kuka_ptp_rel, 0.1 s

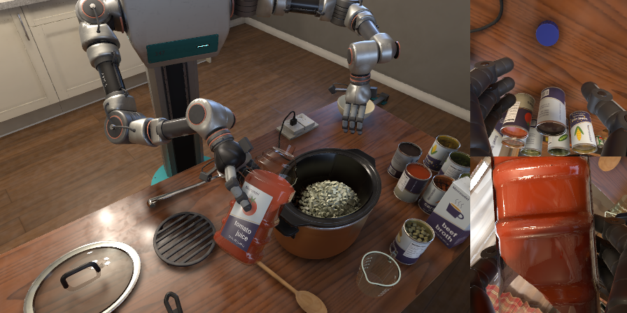R joints 50 4 -44 82 -3 -63 -93, 825 -57 274, 90 14 -41, -39 68 -62, 82, tips 0 -52 145, 23 48 146, 0 48 146, -23 48 146. L joints 77 69 -79 92 -103 80 149, 568 460 157, 20 8 -98, -58 82 -5, 75, tips 0 47 145, 23 -45 146, 0 -46 146, -23 -46 146. Torso joints 677. Base. Camera 1215 -286 825, -67 30 -68, 40 92 1

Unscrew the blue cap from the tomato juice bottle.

R: PTP_REL {A1 0.66, A2 -0.73, A3 -1.81, A4 -2.55, A5 -2.88, A6 1.52, A7 0.04}
R: GRIP(67.4)
L: PTP_REL {A1 0.48, A2 1.20, A3 0.58, A4 3.04, A5 -2.77, A6 -0.97, A7 2.14}
L: GRIP(74.5)
